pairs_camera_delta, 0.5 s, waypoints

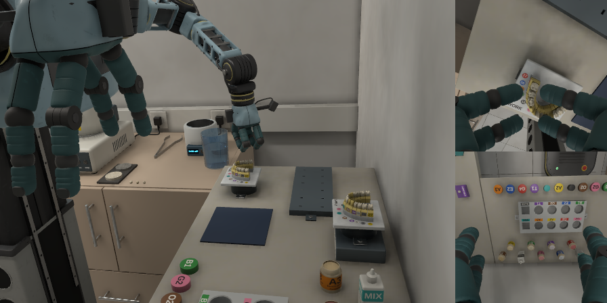R -118 -4 355, 8 93 36, 23 -37 90, 112, tips 19 -66 131, 19 66 131, -19 66 131, -19 -66 131. L 56 0 1080, 12 92 37, 24 33 -91, 15, tips 19 16 109, 19 -15 109, -19 -16 109, -19 15 109. Base. Camera 489, -8 -93 -36

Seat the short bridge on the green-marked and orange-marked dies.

R: position x=+0 y=+0 z=+0 thumb thumb_x=+0 thumb_y=+0 thumb_z=+0 index index_x=+0 index_y=+0 index_z=+0 middle middle_x=+0 middle_y=+0 middle_z=+0 ring ring_x=+0 ring_y=+0 ring_z=+0 | L: position x=+2 y=-6 z=-2 rotation rx=-0.6 ry=-0.6 rz=+0.2 grip=+37 thumb thumb_x=+0 thumb_y=+22 thumb_z=+12 index index_x=+0 index_y=-24 index_z=+13 middle middle_x=+0 middle_y=-23 middle_z=+14 ring ring_x=+0 ring_y=+24 ring_z=+14 | base forward=+0 left=+0 turn_left=+0.0
